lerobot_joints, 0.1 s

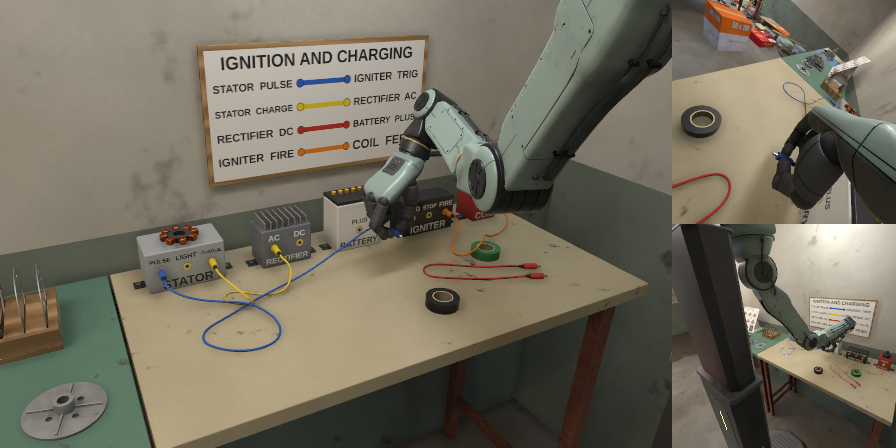R joints 21 29 70 33 -113 -107, 586 -92 75, 0 -4 -100, -11 99 -4, 0, tips 23 43 127, 25 66 130, 8 54 76, -13 51 67. Torso joints 735. Base. Camera -225 502 562, 79 -45 -42, -49 -87 1
{"j1.pos": 20.7, "j2.pos": 29.3, "j3.pos": 69.8, "j4.pos": 33.3, "j5.pos": -112.7, "j6.pos": -107.5, "grip.pos": 0, "thumb_x.pos": 23.0, "thumb_y.pos": 43.2, "thumb_z.pos": 127.3, "index_x.pos": 24.7, "index_y.pos": 66.3, "index_z.pos": 130.4, "middle_x.pos": 8.2, "middle_y.pos": 53.8, "middle_z.pos": 75.6, "ring_x.pos": -13.4, "ring_y.pos": 51.0, "ring_z.pos": 67.2, "t1.pos": 734.5, "forward.pos": 0.0, "left.pos": 0.0, "turn_left.pos": 0.0}

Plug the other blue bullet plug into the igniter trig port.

{"j1.pos": 22.8, "j2.pos": 30.8, "j3.pos": 66.4, "j4.pos": 35.2, "j5.pos": -111.1, "j6.pos": -96.1, "grip.pos": 0, "thumb_x.pos": 25.8, "thumb_y.pos": 65.4, "thumb_z.pos": 113.5, "index_x.pos": 30.1, "index_y.pos": 43.5, "index_z.pos": 114.2, "middle_x.pos": 8.2, "middle_y.pos": 53.8, "middle_z.pos": 76.3, "ring_x.pos": -13.4, "ring_y.pos": 51.0, "ring_z.pos": 67.1, "t1.pos": 734.5, "forward.pos": -0.1, "left.pos": 0.0, "turn_left.pos": 0.0}
